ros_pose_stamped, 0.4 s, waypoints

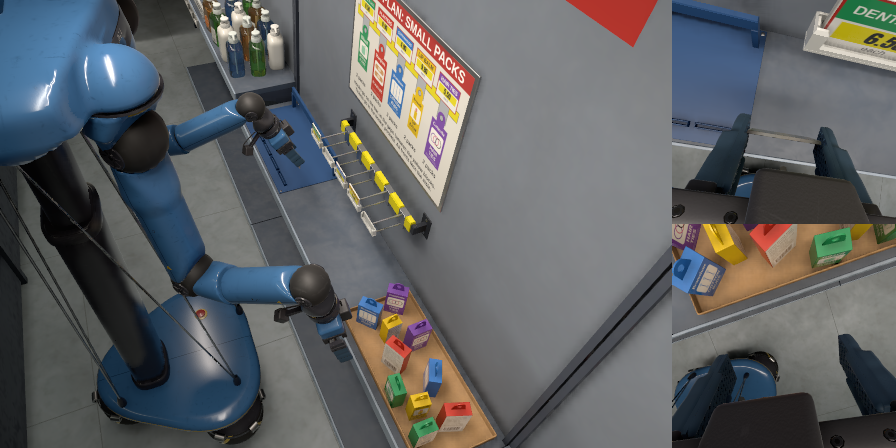R 377 -459 987, 29 -3 -96, -10 -99 0, 94. L 465 141 973, 51 -1 -86, 5 -100 4, 59. Base. Camera 141 -951 1988, 26 60 -76, 94 -35 4
right_pose: {position: {x: 0.3772, y: -0.4587, z: 0.9873}, orientation: {x: 0.988, y: -0.050, z: 0.146, w: 0.008}}
right_gripper: {position: 0.0940}
left_pose: {position: {x: 0.4649, y: 0.1409, z: 0.9728}, orientation: {x: 0.963, y: 0.031, z: 0.266, w: 0.013}}
left_gripper: {position: 0.0589}
base: {forward: 0.0000, left: 0.0000, turn_left: 0.000}

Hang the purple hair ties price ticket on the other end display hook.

right_pose: {position: {x: 0.3772, y: -0.4589, z: 0.9872}, orientation: {x: 0.988, y: -0.050, z: 0.146, w: 0.007}}
left_pose: {position: {x: 0.4784, y: 0.0033, z: 1.0253}, orientation: {x: 0.962, y: 0.033, z: 0.270, w: 0.027}}
left_gripper: {position: 0.0499}
